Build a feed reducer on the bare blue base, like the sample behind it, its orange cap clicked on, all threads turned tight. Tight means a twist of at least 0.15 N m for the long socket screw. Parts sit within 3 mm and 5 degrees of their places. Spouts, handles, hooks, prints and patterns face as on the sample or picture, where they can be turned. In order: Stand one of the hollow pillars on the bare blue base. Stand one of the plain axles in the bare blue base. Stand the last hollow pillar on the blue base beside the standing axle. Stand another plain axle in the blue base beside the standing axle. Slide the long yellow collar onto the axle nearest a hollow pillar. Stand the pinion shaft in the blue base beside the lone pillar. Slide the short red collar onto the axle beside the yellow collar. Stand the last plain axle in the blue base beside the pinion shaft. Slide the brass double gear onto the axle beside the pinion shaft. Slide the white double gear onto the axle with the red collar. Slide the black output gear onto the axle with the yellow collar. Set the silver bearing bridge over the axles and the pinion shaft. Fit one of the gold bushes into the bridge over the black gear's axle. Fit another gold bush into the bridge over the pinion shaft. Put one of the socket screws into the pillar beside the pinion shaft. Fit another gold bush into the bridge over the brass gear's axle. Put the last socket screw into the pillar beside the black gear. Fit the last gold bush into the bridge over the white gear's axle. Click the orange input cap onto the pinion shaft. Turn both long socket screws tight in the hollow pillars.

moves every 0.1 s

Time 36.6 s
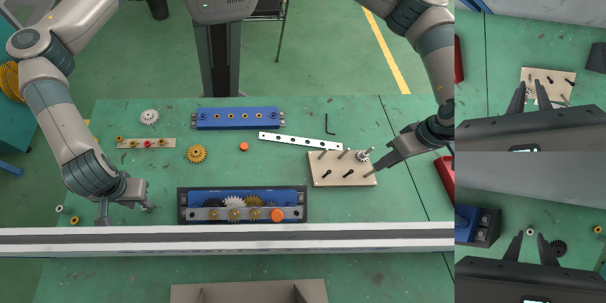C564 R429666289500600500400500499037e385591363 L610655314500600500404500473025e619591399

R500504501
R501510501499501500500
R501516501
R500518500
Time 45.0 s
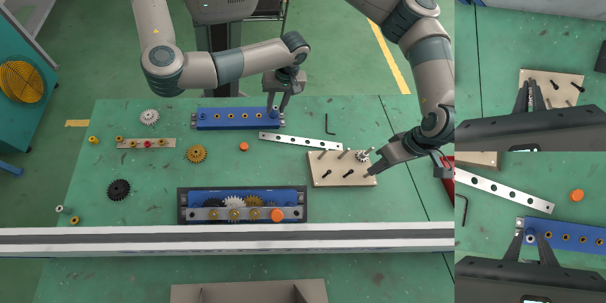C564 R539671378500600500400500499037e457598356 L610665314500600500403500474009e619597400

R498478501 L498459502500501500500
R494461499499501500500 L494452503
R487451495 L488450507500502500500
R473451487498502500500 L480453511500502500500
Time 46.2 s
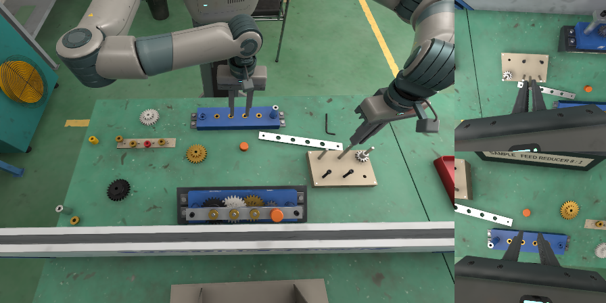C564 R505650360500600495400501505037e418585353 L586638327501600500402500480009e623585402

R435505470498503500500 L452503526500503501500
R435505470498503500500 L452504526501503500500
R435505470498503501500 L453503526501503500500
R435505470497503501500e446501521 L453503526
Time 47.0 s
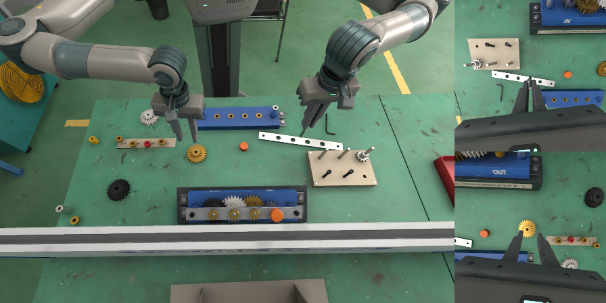C564 R460654337499600490401500511037e379587366 L553641343500600499401500486009e617589397

R436504469498503501500 L454504525501503500500
R436504470497503500500 L454504525
R436505470497503500500 L454503526500502500500
R436505470497503501500 L454503526500503501500
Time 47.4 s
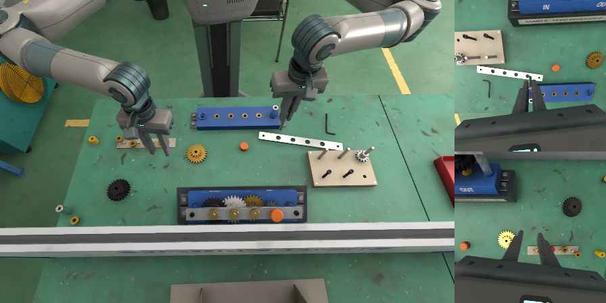C564 R439656327499599488401501514037e365588375 L537643351500600500401500489009e610590392

R436505470 L454503526500503501500
R437504470498502501500e478498520 L455504526500503501500
R437504470497503501500 L454504526
R436504470497503501500 L454503526500502500500
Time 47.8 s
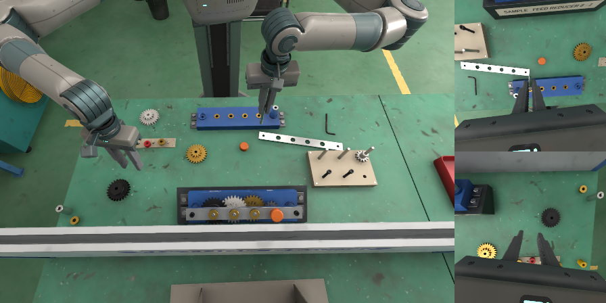C564 R419658316498599486401500517037e356588382 L522644359500600500400500492009e601591386

R437504470497503501500 L454503526500503500500
R436505470497503501500 L455503525e464495484
R437504470 L455505525500503501500e463486485
R437504470497503501500e496502505 L456506525e463487486
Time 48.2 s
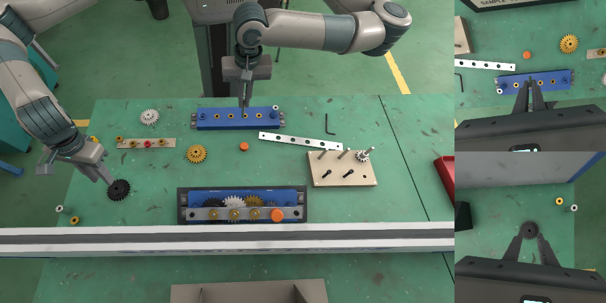C564 R397660305497599484402501520037e352589387 L506646366500600499400500495009e589590381

R437504470 L456508526501503501500e460494487
R437504470497503501500 L457511526e459504489
R438506471497503501500 L458516524500503500500
R444506474 L465520520
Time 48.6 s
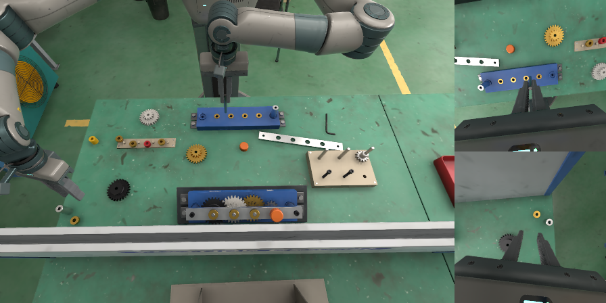C564 R379662296497598482403501522037e351589387 L493649373500600500400500497009e576589376

R452508478498502502500 L474523516500502500500
R466509484 L485521510
R480510490498501502500 L493516506500501501500
R491507496 L498510503
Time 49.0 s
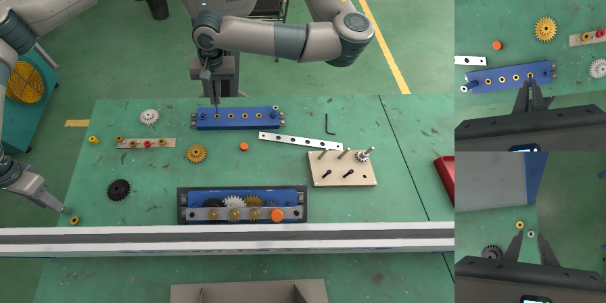C564 R363666288495598481403500525037e354590385 L484657377500600500400500499009e569594375

hold
hold
hold
hold
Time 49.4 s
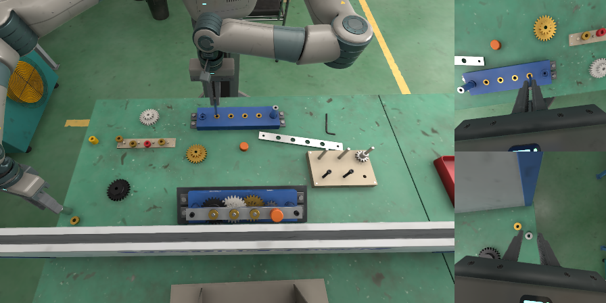C564 R362667287495598480403500525037e354591385 L484658378500600500400500500009e569595375

hold
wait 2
R503498501 L502499501
R504497501
hold
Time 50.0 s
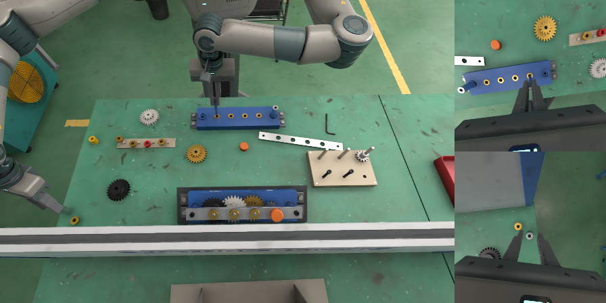C564 R363667287495598480403500525037e354591385 L484658377500600500400500500009e569595375

hold
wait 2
R501504502 L501501501
R500510503500501500500 L502503500
R500520503 L502506500
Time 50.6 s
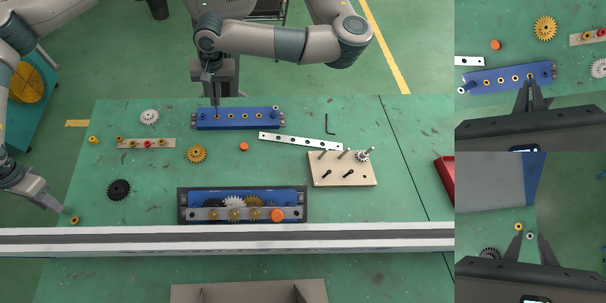C564 R363668287495598480403500525037e354591385 L484659377500600500400500500009e569595375

R500526502 L501507500
R501524501 L501509501
R501517501 L501511501
R502509501 L501513502
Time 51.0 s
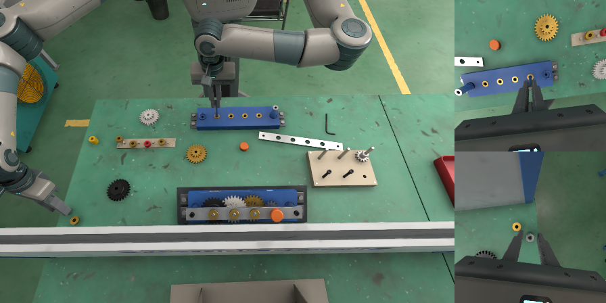C564 R363676287495598480403500526037e355595385 L484662377500600500400500500009e569597376

R502503502500500500463 L501514502
L501513502
R501499502 L501511501
L501507501
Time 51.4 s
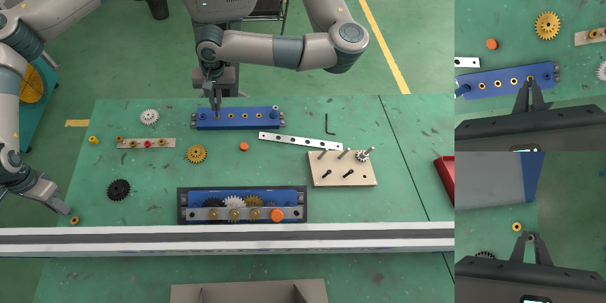C564 R363677287495598480403500526020e355595385 L484666377500600500400500500009e569600376

hold
hold
hold
R502490502500501500500 L501500502500500500516
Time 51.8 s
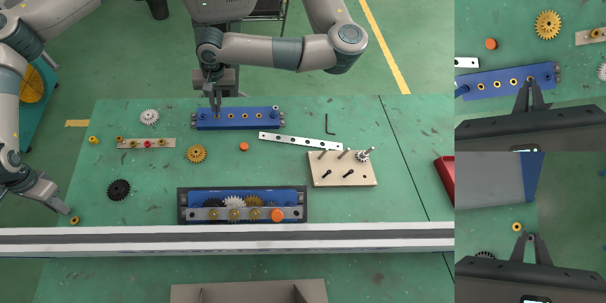C564 R363677288495598480403500526020e355595385 L484667377500600500400500500011e569601376

R505480505500502500500 L501498502
R516472513500504500500 L501490502
R528470523500507500500 L501478501
R540474533500509500500 L502462501
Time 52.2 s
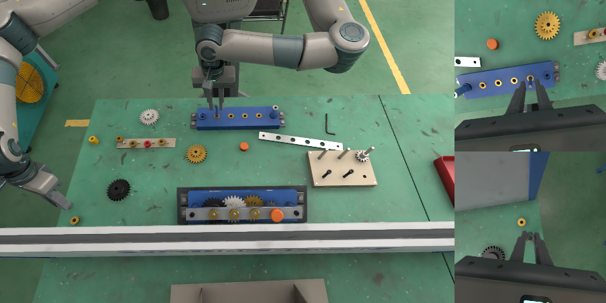C564 R368669292493598480405500531020e352592387 L485664377500600500400500500025e570599376

R547481539500510500500 L505449499
R550487542500510500500 L514442495
R552492543501510499500 L525444490
R553495543501511499500 L540454484
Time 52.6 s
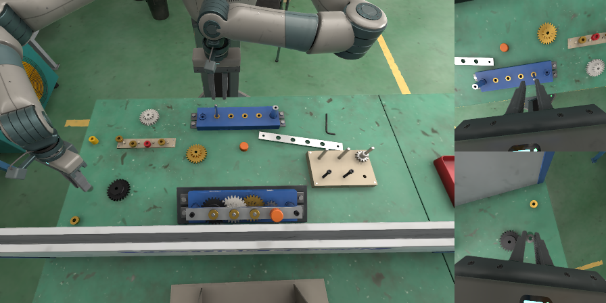C564 R382666304491598480408500540020e348590392 L488648376500600500400500500025e573588376

R554496543501511499500e502498497 L551467479
R554497543501511500500 L559481476
R554497543501510500500 L562492475
R553497543501510499500 L563500474
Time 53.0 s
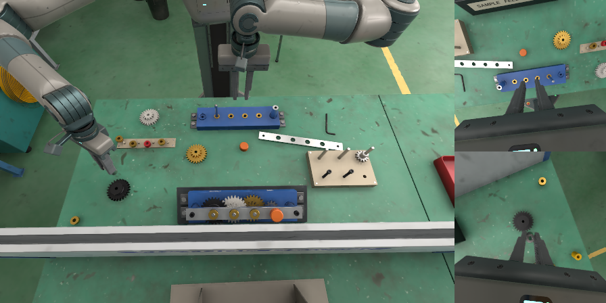C564 R401664319489598482415500552020e348590391 L508639367499600500400499500025e589584381

R553498543501510499500 L564505473
R553498544500511499500 L564508473
R553498543500511500500 L564508473
R553497543500511500500 L564509474
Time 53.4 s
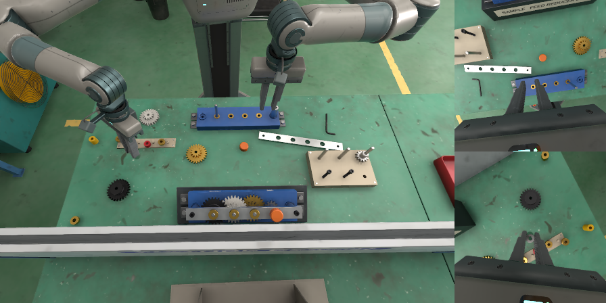C564 R418664333487598483422500563020e352591387 L529642358499600500400499500025e606586389

R553497543501510500500e527504473 L564509474
R553497543501510500500e530504471 L564508473
R553497543501510500500e533502469 L563508473
R553498544501511499500 L563509474
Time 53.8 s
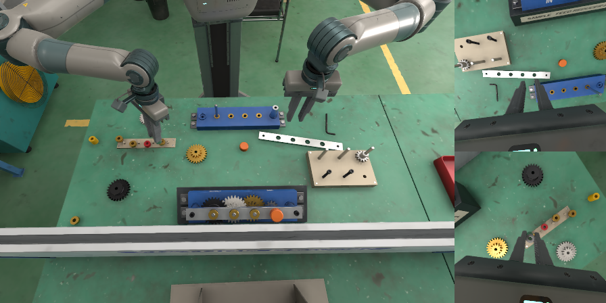C564 R435663347485598485430500571020e361592378 L550645350499600500400499500025e618588398

R552498543500511499500 L563509474
R552497543501511500500 L564508474
R552498543500510500500 L564508473
R553498543501510500500e558501466 L563509473
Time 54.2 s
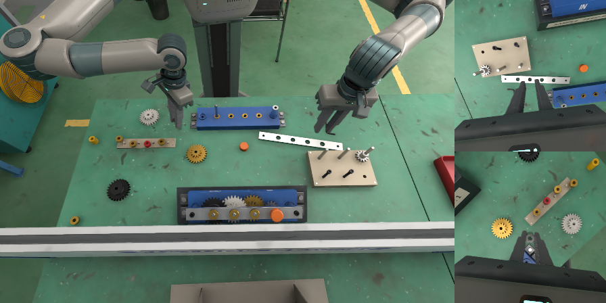C564 R452663361484598487439500579020e376594368 L571648341499600501400499500025e625589405

R552500543500510500500e561493467 L561510474
R546501539500510500500 L556510477
R539503534500509500500e553495479 L548510480e505501504
R527506524501506499500e538495487 L534511486
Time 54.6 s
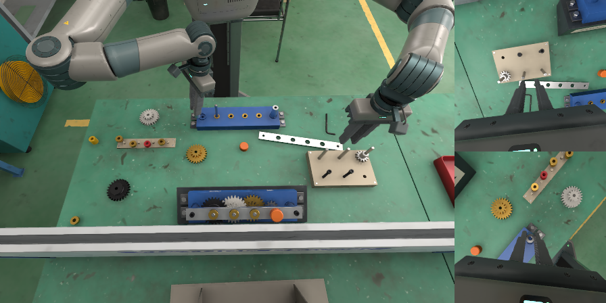C564 R467664374482598489448500585020e396593359 L589652334499600501400499500025e629590409

R517508515501504499500e523494492 L520511492
R507507508e510497497 L509508497
Re503498499
L500500500
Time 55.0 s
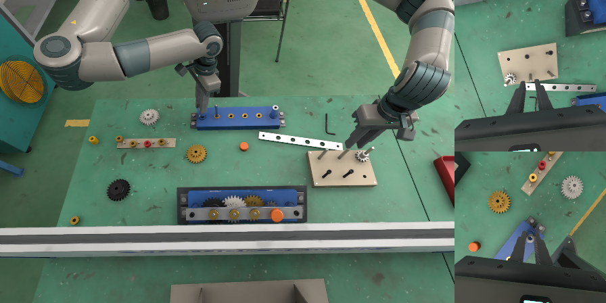C564 R470666377482598490450500586020e402592357 L593655332499600500400499500025e629591409

hold
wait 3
R499500500 L498498501
R498501500 L497498501
hold
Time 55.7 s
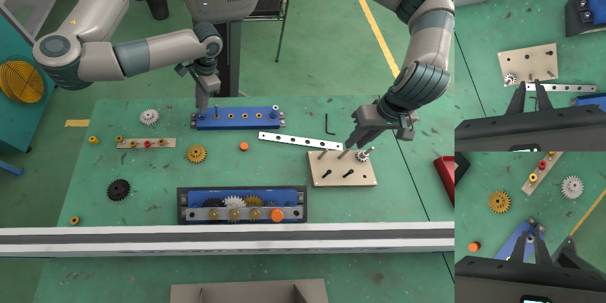C564 R470666376482598490450500586020e402591357 L593655332499600500400499500025e629591409

R498500501
R498499501 L498499501
hold
hold
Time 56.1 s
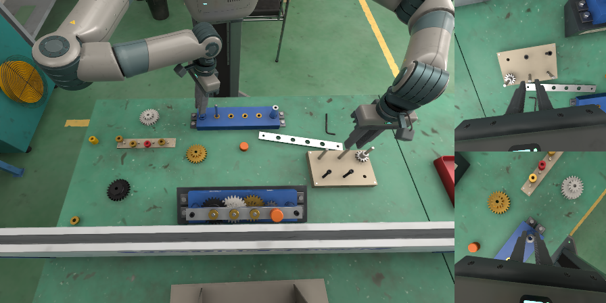C564 R469666376482598490450500586020e401592357 L592655332500600500400500500025e629591409

R499501501 L500504500
R499503502 L500510500500499499500
R499506502 L500516500
R500507501 L499520501
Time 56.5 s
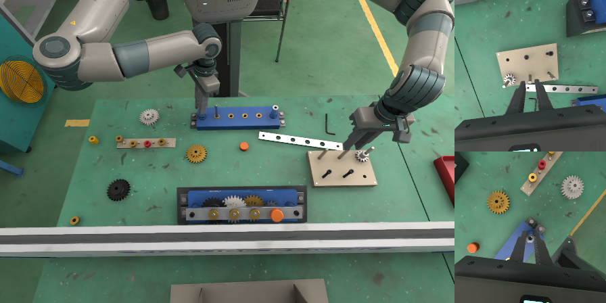C564 R469667377482598490450500586020e401592357 L592657332500600500400500499025e629592409

R500508501 L499522501
R500508501 L500522502
L500518501
R499503501 L500513501
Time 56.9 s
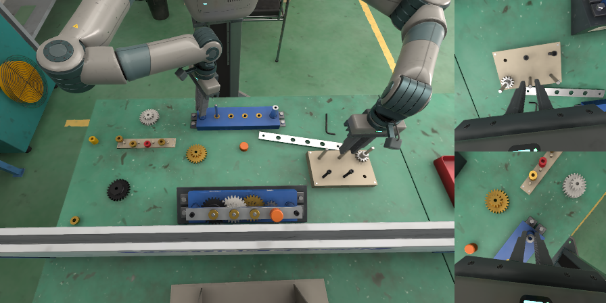C564 R469670377482598490450500586020e401594357 L593665332500600500400500499025e628596409

L499508501
hold
hold
hold
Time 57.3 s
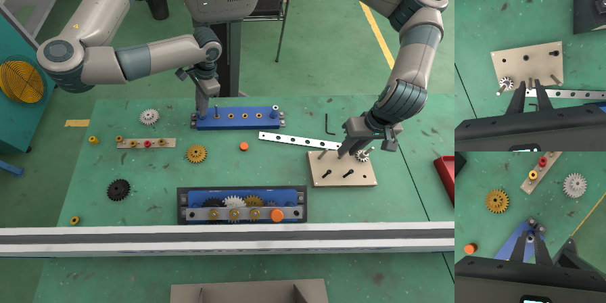C564 R469670377482598490450500586020e401594357 L593667332500600500400500499025e628597409

L499499501499500500475
hold
hold
L499499501500500500500
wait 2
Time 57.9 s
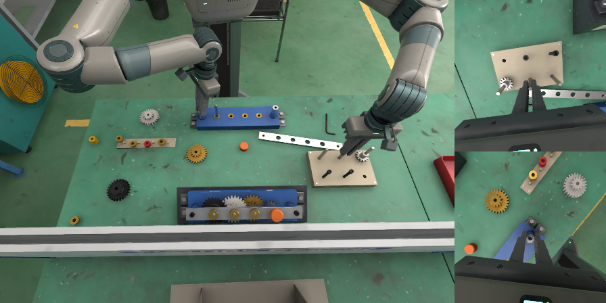C564 R469670377482598490450500586020e401594357 L592667332500600500400500499009e628597409

R499500501500500500517 L499490501
R499499501 L499479501
R499490501 L498463501
R498478501 L496452503
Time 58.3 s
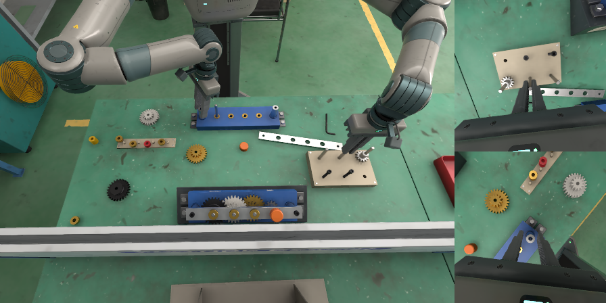C564 R469670376482598490450500586037e401594357 L592662332500600500400500499009e629595409

R495463500500500499500 L489446506
R488454499 L480446511
R473454496501500498500 L467454517
R458461493502500497500 L456465522
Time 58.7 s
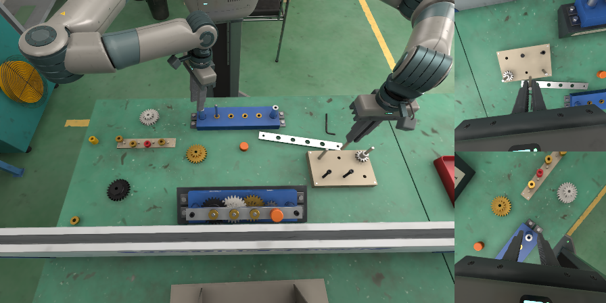C564 R466657376483598490450500586037e396585358 L587645334500600499400500499009e629587408

R444474491502500497500e428483534 L448480527
R437487490502500497500e424493542 L444490528
R435498489501500497500e423500549 L443500529
R435505488501500498500e427505553 L444506529
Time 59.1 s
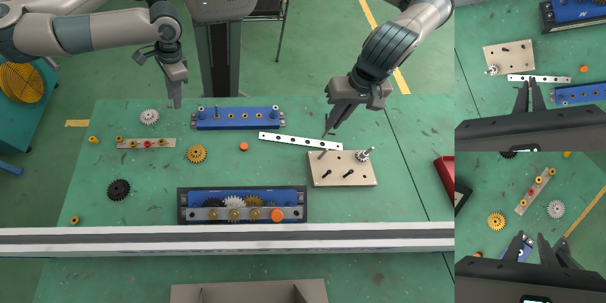C564 R447650372487599492449500586037e371581370 L570641342501600499400501499009e626585405

R434508488501500498500e433507557 L445510530e483506484
R435509488502500498500e439507559 L444510529
R435509488502500498500 L445509529
R435510489501500497500 L444511530
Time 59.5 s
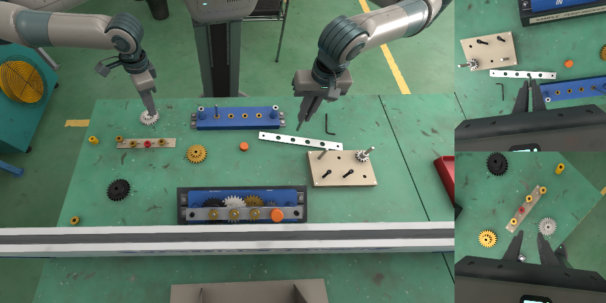C564 R426654367490599495449500586037e350583389 L551644351501600499400501499009e620587400

R435510488501500497500 L445511530
R435510488 L445511529
R435510488501500498500 L445511529
R436510488501500498500 L445511529
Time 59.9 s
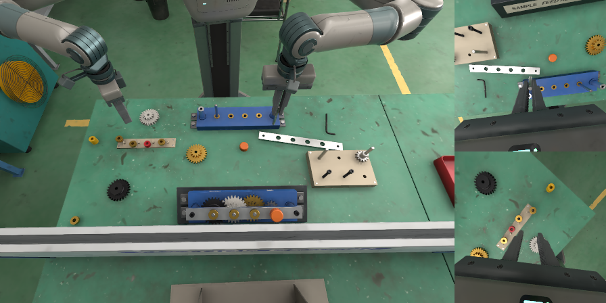C564 R405657362494600496449500586037e336585409 L533648360501600499400501499009e610589392

R436511489501500498500 L446511529
R436512489501500498500 L446511530
R437515489501500498500 L446512530
R440519489501500498500 L447512529
